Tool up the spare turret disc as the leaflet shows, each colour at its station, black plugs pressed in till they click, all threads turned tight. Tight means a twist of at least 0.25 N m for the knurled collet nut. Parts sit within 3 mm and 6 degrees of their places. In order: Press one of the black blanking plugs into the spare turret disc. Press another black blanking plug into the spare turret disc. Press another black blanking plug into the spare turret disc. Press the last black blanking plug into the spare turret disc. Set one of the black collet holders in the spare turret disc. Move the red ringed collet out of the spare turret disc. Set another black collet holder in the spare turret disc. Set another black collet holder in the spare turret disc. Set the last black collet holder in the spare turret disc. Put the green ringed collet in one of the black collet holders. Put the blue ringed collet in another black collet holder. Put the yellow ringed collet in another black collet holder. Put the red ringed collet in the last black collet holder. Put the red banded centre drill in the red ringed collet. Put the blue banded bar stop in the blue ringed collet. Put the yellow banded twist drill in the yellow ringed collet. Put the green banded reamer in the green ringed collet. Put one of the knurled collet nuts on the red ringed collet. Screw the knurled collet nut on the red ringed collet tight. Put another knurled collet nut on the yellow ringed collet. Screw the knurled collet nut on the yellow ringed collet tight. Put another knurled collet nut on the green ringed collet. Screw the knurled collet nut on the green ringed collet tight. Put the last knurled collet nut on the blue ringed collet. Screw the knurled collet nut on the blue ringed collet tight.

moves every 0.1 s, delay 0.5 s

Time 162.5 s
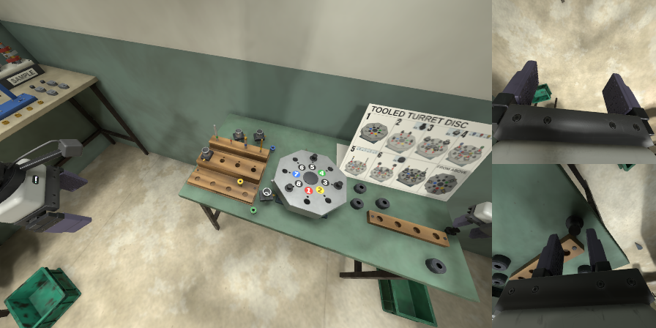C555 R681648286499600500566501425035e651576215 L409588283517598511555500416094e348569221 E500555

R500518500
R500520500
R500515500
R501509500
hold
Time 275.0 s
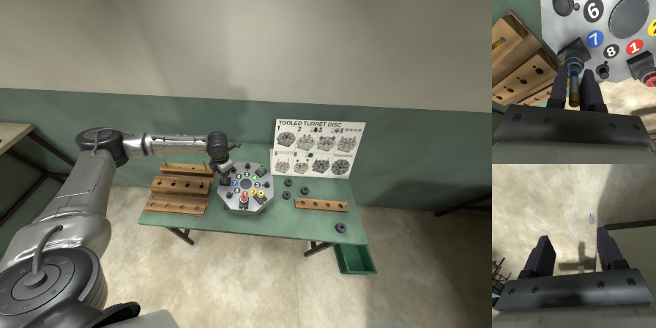C553 R603596198500600500600500497061e601569119 L473653350501600501565500424020e395590330 E540554

L479471519
L469492528
L463515533
L462530534
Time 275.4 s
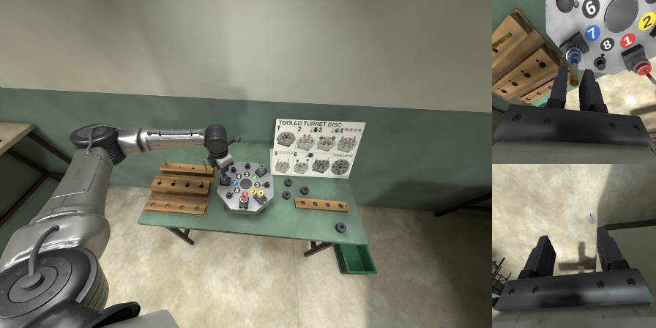C553 R603596198500600500600500497061e601569119 L472640350501600501565500424020e393586330 E540554

L464536533
L468541530
L473542524
L483535515
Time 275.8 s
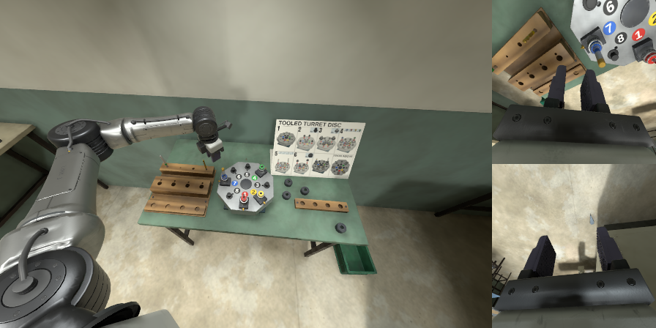C554 R605595198500600500600500496061e603568119 L464635363501600500564500423024e389581329 E540554

L492523507
L498512503
L500504501
hold
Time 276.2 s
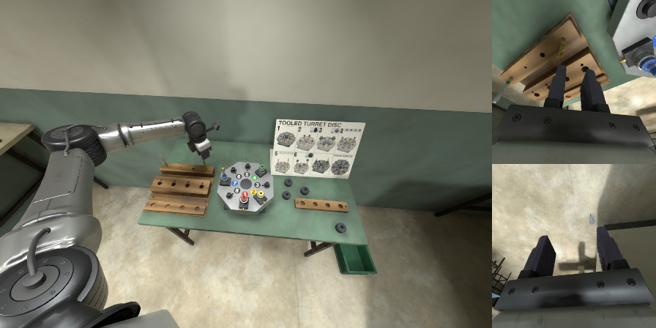C554 R605594198500600500600500496061e603568119 L450652375501600500564500423024e387584327 E540554

hold
L501504501
L502509502
L503516502
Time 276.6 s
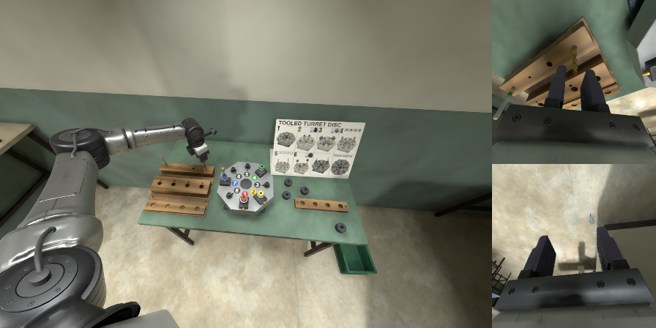C553 R603596198500600500600500497061e601569119 L444660376501600500565500424024e385587325 E540554

L503521502
L502522501
L501520500
L500514500
L500508500e503499502
